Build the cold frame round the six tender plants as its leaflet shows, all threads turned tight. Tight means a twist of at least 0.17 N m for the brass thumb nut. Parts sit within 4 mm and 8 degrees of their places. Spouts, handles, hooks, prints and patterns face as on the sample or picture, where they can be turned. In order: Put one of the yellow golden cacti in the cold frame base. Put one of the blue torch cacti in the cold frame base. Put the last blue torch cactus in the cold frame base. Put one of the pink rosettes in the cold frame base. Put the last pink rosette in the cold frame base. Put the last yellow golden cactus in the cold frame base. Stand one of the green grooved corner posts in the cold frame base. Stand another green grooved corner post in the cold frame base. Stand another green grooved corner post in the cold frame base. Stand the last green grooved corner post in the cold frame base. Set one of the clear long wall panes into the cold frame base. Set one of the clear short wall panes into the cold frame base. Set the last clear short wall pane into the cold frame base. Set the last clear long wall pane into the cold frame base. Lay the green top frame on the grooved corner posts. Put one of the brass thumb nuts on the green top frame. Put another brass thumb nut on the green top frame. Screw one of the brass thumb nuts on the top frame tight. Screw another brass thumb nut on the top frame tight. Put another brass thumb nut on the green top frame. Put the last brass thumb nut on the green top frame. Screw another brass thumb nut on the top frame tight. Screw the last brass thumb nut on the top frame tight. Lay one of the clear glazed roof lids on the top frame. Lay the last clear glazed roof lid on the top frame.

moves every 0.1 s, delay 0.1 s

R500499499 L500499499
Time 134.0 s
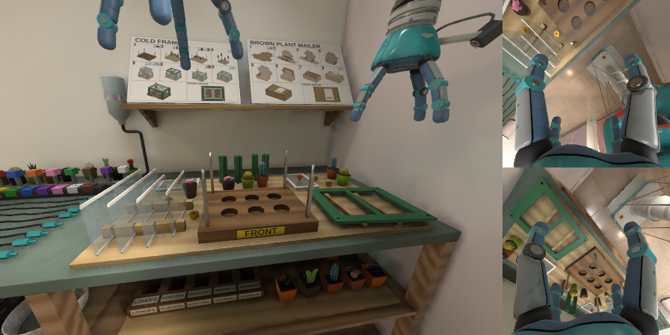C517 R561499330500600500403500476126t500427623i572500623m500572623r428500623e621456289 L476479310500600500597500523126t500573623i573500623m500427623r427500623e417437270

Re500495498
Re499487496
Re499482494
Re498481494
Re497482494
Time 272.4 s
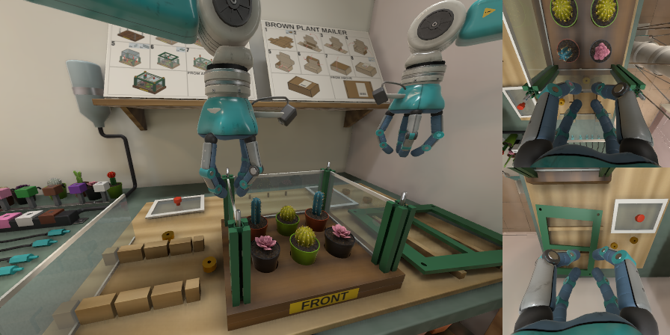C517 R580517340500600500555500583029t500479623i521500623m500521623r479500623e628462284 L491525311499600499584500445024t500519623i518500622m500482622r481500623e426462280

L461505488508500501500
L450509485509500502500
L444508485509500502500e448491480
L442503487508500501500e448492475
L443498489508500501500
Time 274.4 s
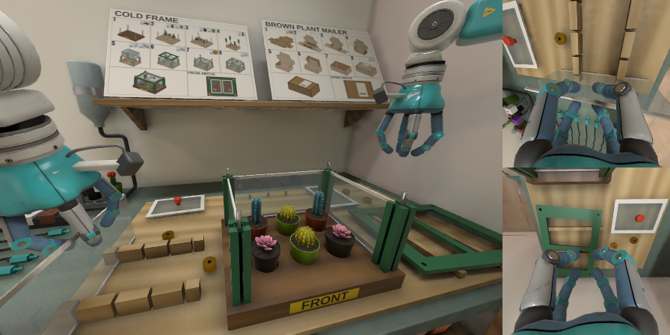C517 R580517340500600500555500583029t500479623i521500623m500521623r479500623e628462284 L440539300494595529584521449029t500521623i521500623m500479623r479500623e380463259

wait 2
Lt500496500i496500500m500505500r505500500
hold
Lt500496500i495500500m500505500r505500500
Lt500496501i495500500m500506500r505500500
Lt500496501i495500500m500506500r505500500
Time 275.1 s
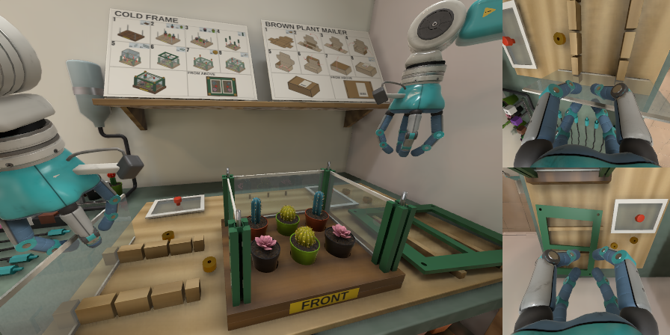C517 R580517340500600500555500583029t500479623i521500623m500521623r479500623e628462284 L440539300494595529584521449021t500517623i518500623m500483623r483500623e380464259

Lt500495500i495500500m500506500r505500500
Lt500494500i495500500m500506500r505500500
Lt500494500i495500500m500506500r505500500
Lt500495500i495500500m500506500r506500500
Lt500500499i494500500m500502499r506500500
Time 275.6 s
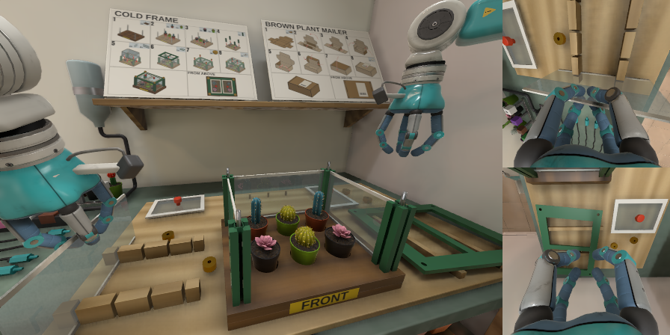C517 R580517340500600500555500583029t500479623i521500623m500521623r479500623e628462284 L440539300494595529584521449007t500511624i512500623m500490624r489500624e380464259

Lt500496497i495500497m500507496r505500497
Lt500491495i489500493m500513492r511500493
Lt500487493i484500489m500518489r516500489
Lm500518488r516500489
L501494499m500518489
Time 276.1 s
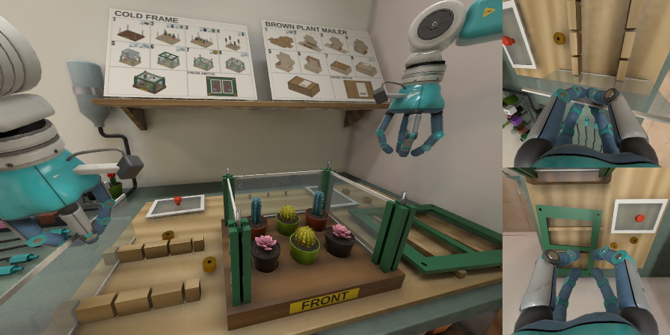C517 R580517340500600500555500583029t500479623i521500623m500521623r479500623e628462284 L440539300494595529584521449002t500508623i508500623m500492623r492500623e380464259

L501485499
L502476500m500517490r515500491
L505470501500501500500e503480498
L510462503499505501500
L517453504498509501500
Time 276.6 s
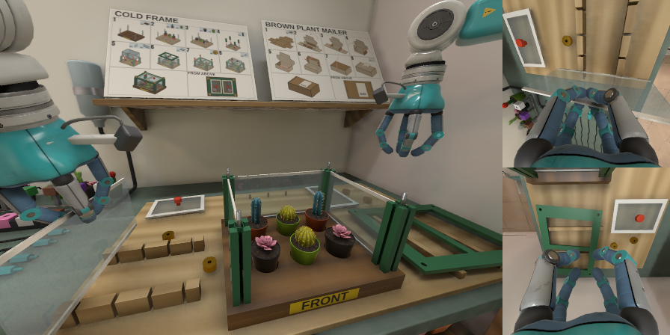C517 R581517340500600500555500583029t500479623i521500623m500521623r479500623e628462284 L442529301494596529583521448002t500508623i508500623m500492623r492500623e381459258

L522448505497513501500
L525445506497516501500
L529446508497520500500
L535450510497523500500
L542459512497525500500
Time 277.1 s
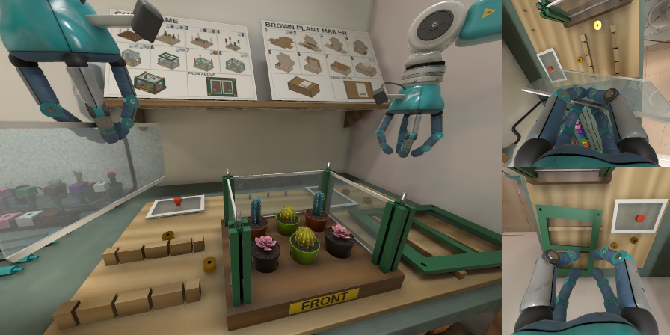C517 R580517340500600500555500583029t500479623i521500623m500521623r479500623e628462284 L455501305501597525564518425002t500508623i508500623m500492623r492500623e389446260

L549470514498526500500e540491520
L554482516499526500500e545497522
L557492517499524499500e548503522
L558499516499520499500
L559504514500517499500
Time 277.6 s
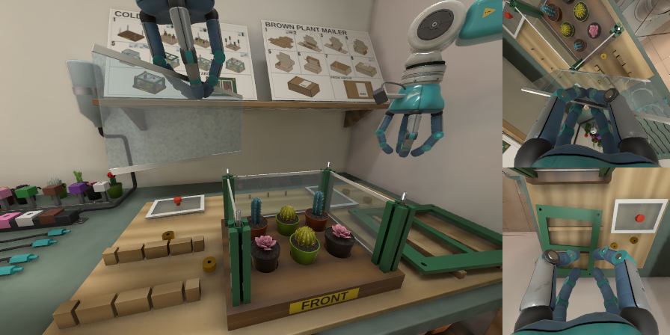C517 R580517340500600500555500583029t500479623i521500623m500521623r479500623e628462284 L480491313511598518527515405002t500508623i508500623m500492623r492500623e410442271

L559506508501515499500
L559506501501515499500
L553504489501518498500
L542503476501523497500
L531504467502527496500
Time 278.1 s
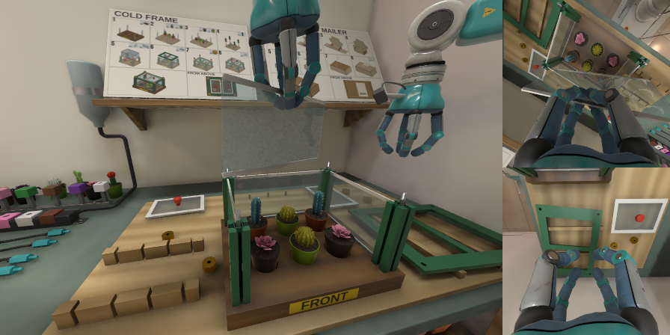C517 R580517340500600500555500583029t500479623i521500623m500521623r479500623e628462284 L514494314519597513492515401002t500508623i508500623m500493623r492500623e437447277

L523509462503529496500
L515513466503525497500
L507517476502519497500
L501515487501512498500
L499508495
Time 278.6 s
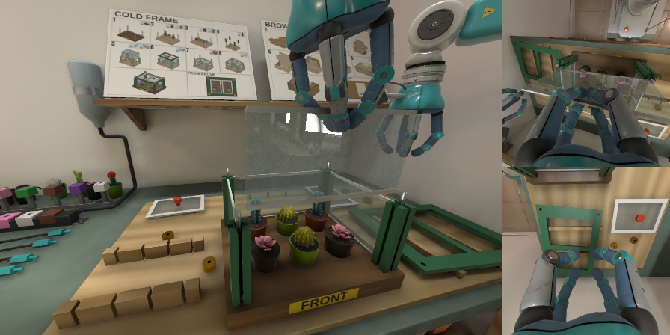C517 R580517340500600500555500583029t500479623i521500623m500521623r479500623e628462284 L523501298529595507452521415002t500508623i508500623m500493623r492500623e438453278

L500502499500501500500
hold
hold
hold
L500500499
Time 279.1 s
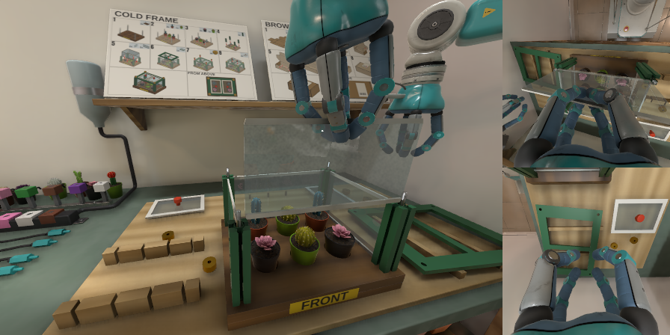C517 R580517340500600500555500583029t500479623i521500623m500521623r479500623e628462284 L523503298529595506450521416002t500508623i508500623m500493623r492500623e438455279

L500502500501499500500
L500503500
L500503500
L500503499
L500503499
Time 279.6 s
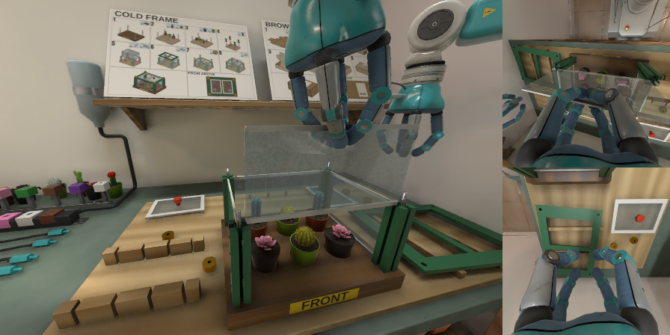C517 R580517340500600500555500583029t500479623i521500623m500521623r479500623e628462284 L523505298529595507451522416002t500508623i508500623m500493623r492500623e438455279

L500503499
L500503499
L500502499
hold
hold
